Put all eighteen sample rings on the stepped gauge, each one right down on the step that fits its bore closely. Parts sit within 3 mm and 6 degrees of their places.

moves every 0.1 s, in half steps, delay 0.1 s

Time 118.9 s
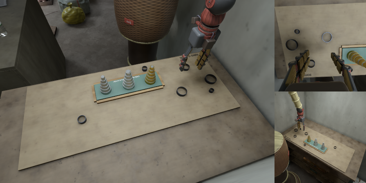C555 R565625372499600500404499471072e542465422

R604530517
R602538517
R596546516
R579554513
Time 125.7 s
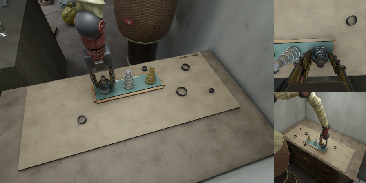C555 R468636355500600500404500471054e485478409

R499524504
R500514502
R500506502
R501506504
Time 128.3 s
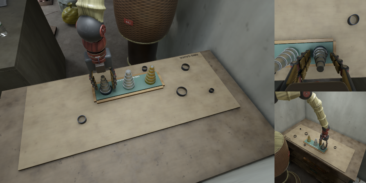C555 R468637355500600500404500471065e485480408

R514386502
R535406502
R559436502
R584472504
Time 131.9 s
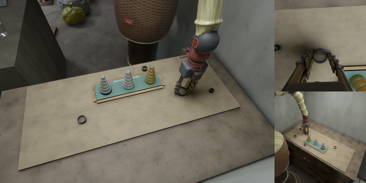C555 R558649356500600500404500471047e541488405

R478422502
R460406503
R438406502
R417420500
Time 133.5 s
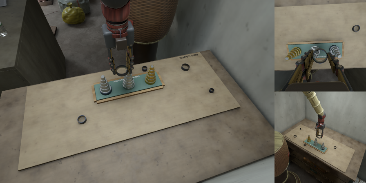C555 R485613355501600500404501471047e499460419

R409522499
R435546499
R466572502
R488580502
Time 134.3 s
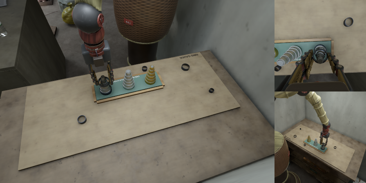C555 R468632355500600500404500471047e486474411

hold
R498510502
R498524502
R499524504
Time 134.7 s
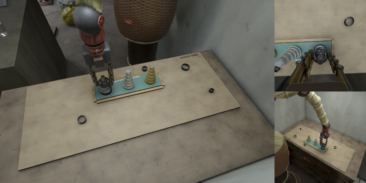C555 R468634355500600500404500471047e486475410

R498514502
R500506502
R501506504
R501508504
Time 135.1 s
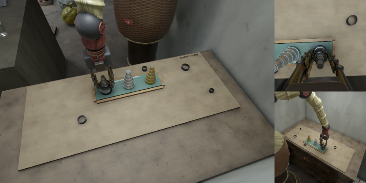C555 R468637355500600500404500471047e485479409

R498508502
R498512502
R498512502
R500510502
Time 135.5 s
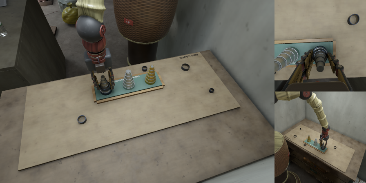C555 R468640355500600500404500471047e485481408

R500506502
hold
hold
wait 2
R499498504500500500511
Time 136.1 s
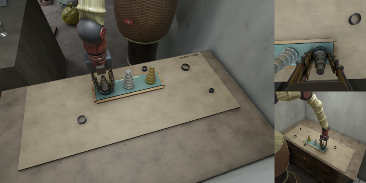C555 R468642355500600500404500471047e485482407

hold
hold
hold
hold
hold
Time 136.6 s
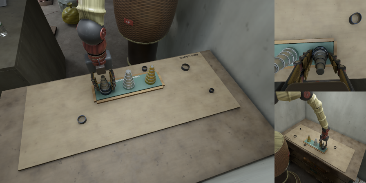C555 R468642355500600500404500471058e485482407

R500484502
R500464502
R500434502
R501406504
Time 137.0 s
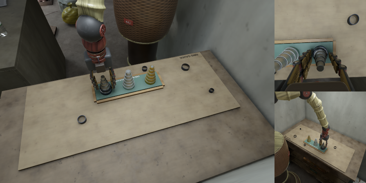C555 R468638355500600500404500471058e485480408

R507392505
R522394512
R546416523
R572446533
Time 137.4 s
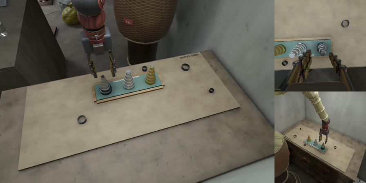C555 R471617356500600499404500471058e489466417

R592476541
R601496544
R603506546
R603510548
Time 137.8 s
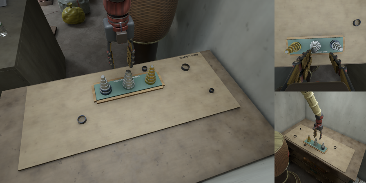C555 R490613364499600500404499471058e499458423

R603510548
R604510550
R605510547
R605510547
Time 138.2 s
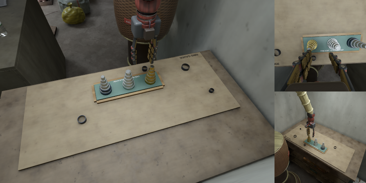C555 R512616373499600500404499471058e511456425

R605510547
R605508545
R605510547
R604514550
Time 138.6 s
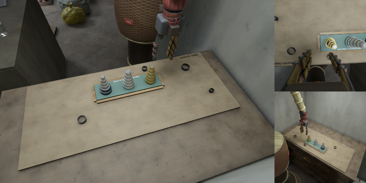C555 R534618382499600500404499471058e524455428

R603520548
R601528544
R596542541
R585560538
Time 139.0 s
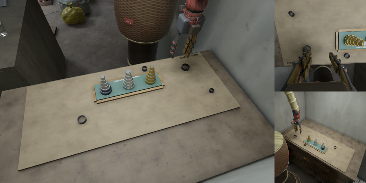C555 R555624391498600500404499471058e537458430

R568574533
R548580522
R527570514499500496500
R510554509
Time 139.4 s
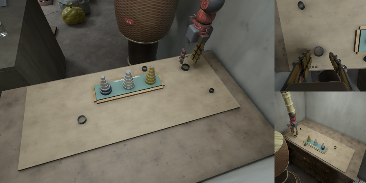C555 R568639396499600500404499471058e550469426

R503530504
hold
R500500502
hold
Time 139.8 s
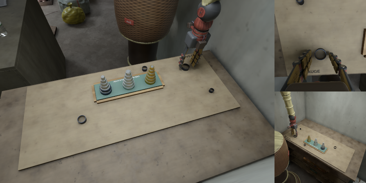C555 R569645396500600500404500471058e553476423

hold
R498508500500500500473
R496520501
R496522503
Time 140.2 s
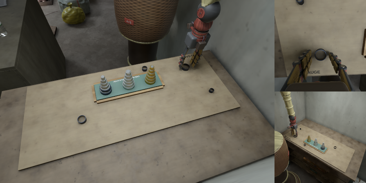C555 R569647396500600500404500471058e553476423

R500512502
R500502502
hold
hold
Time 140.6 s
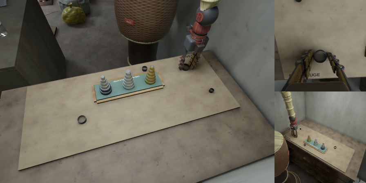C555 R569650396500600500404500471046e554479421

hold
hold
R500494502
R498476502
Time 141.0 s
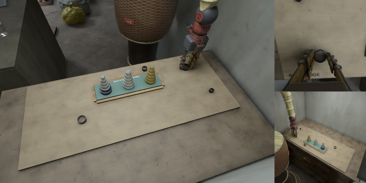C555 R569650396500600500404500471040e554479421

R494452501
R483424495
R468406491
R450404482
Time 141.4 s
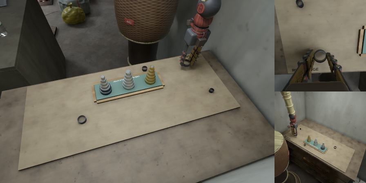C555 R567639395500600500404500471040e551472425

R435416474
R420434469
R411446462
R402460462
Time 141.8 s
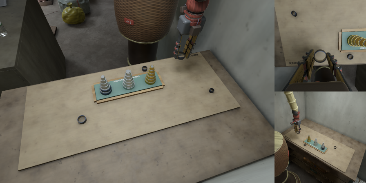C555 R553623390501600500404501471040e538459430

R398470460
R396478461
R396480459
R396482459
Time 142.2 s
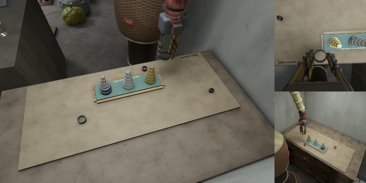C555 R532617381501600500404501471040e525455429

R396482459
R396484459
R396482459
R396482459
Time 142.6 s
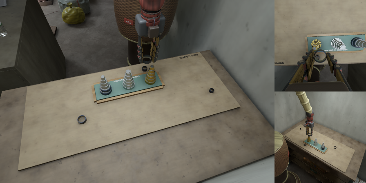C555 R511614372501600500404501471040e512455427

R396482459
R394482461
R394482461
R396488459
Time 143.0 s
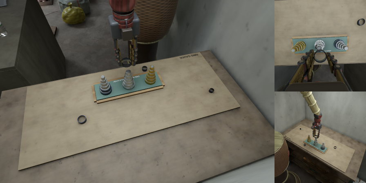C555 R490611364501600500404501471040e501456424

R400496460
R417518467
R437540476
R466562489
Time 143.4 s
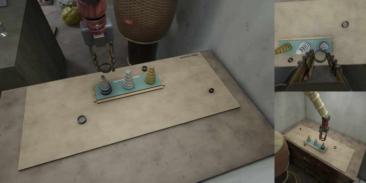C555 R471613356501600501404501471040e491460420

R488570498
R499562504
R501542504
R498518502
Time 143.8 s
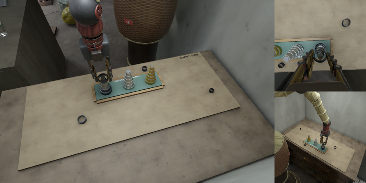C555 R468626355500600501404501471040e487470414

hold
hold
R501496504
hold
